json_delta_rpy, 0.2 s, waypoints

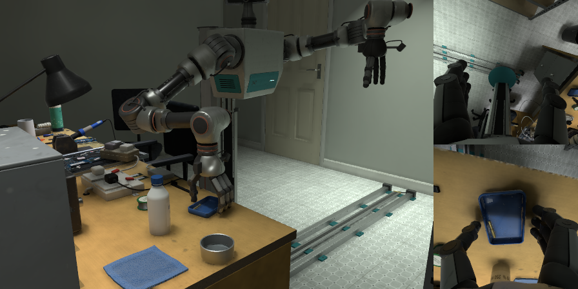R 265 -593 27, 0 0 -100, 100 1 0, 92, tips 0 -55 145, 23 54 147, 0 54 147, -23 54 147. L 559 -10 342, 0 0 -100, 0 -100 0, 126, tips 0 76 145, 23 -74 147, 0 -74 147, -23 -74 147. Camera 841 -1357 445, -56 79 -25, 82 58 -2

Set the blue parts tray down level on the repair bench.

{"right": {"position": {"x": 0.0, "y": 0.0, "z": 28.0}, "grip": 0.95, "thumb": {"thumb_x": 0.0, "thumb_y": -17.0, "thumb_z": 0.0}, "index": {"index_x": 0.0, "index_y": 18.0, "index_z": 0.0}, "middle": {"middle_x": 0.0, "middle_y": 16.0, "middle_z": 0.0}, "ring": {"ring_x": 0.0, "ring_y": 16.0, "ring_z": 0.0}}, "left": {"position": {"x": 0.0, "y": 0.1, "z": 0.0}}}
